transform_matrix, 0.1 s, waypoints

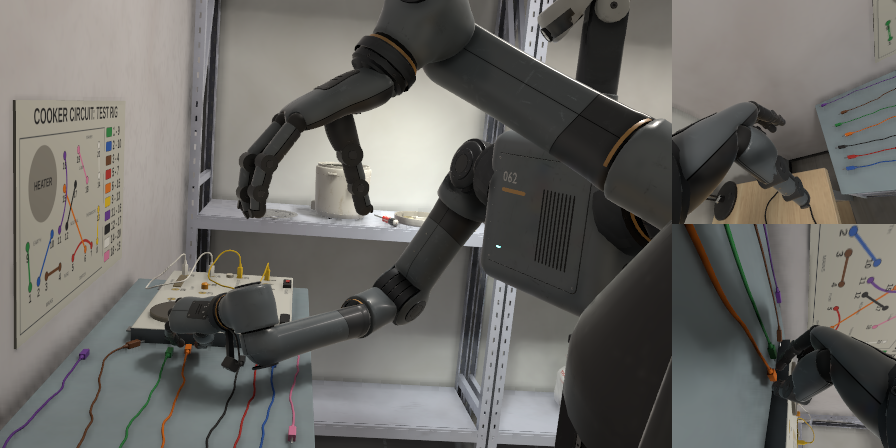R 556 -380 25, -18 -73 -66, 89 -41 22, 7, tips 16 30 124, 25 62 125, 6 44 75, -13 40 66. L 547 184 372, 0 0 -100, -100 0 0, 96, tips 17 13 122, 29 -106 123, 6 -107 125, -18 -107 121. Base. Camera 769 811 468, -37 -91 -17, -93 36 8
right matrix: 0.427 0.887 -0.176 0.556 0.545 -0.408 -0.732 -0.380 -0.721 0.217 -0.658 0.025; gripper: 0.007; thumb: 0.016 0.030 0.124; index: 0.025 0.062 0.125; middle: 0.006 0.044 0.075; ring: -0.013 0.040 0.066
left matrix: 0.000 -1.000 -0.001 0.547 -1.000 0.000 0.000 0.184 0.000 0.001 -1.000 0.372; gripper: 0.096; thumb: 0.017 0.013 0.122; index: 0.029 -0.106 0.123; middle: 0.006 -0.107 0.125; ring: -0.018 -0.107 0.121
base: 0.000 0.000 0.000

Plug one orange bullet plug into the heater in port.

right matrix: 0.427 0.887 -0.175 0.556 0.546 -0.407 -0.732 -0.379 -0.721 0.217 -0.659 0.017; gripper: 0.006; thumb: 0.017 0.031 0.123; index: 0.025 0.063 0.125; middle: 0.006 0.044 0.074
left matrix: 0.000 -1.000 0.000 0.547 -1.000 0.000 0.000 0.184 0.000 0.000 -1.000 0.372
